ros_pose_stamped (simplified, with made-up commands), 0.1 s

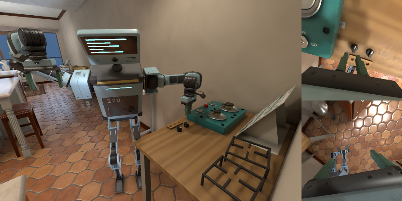R 374 -324 1196, 0 0 -100, 0 -100 0, 110. L 347 430 948, -1 0 -100, 54 -84 -1, 25. Base. Camera 1085 35 1343, -92 18 -35, 20 98 -2
right_pose: {position: {x: 0.3744, y: -0.3244, z: 1.1958}, orientation: {x: 1.000, y: 0.000, z: 0.000, w: 0.000}}
right_gripper: {position: 0.1100}
left_pose: {position: {x: 0.3468, y: 0.4302, z: 0.9480}, orientation: {x: -0.960, y: -0.281, z: 0.002, w: 0.002}}
left_gripper: {position: 0.0247}
base: {forward: 0.0000, left: 0.0000, turn_left: 0.000}

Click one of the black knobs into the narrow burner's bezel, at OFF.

right_pose: {position: {x: 0.3744, y: -0.3245, z: 1.1958}, orientation: {x: 1.000, y: 0.000, z: 0.000, w: 0.000}}
left_pose: {position: {x: 0.3715, y: 0.3870, z: 0.9350}, orientation: {x: -0.967, y: -0.256, z: -0.002, w: 0.001}}
base: {forward: -0.0001, left: -0.0001, turn_left: 0.000}
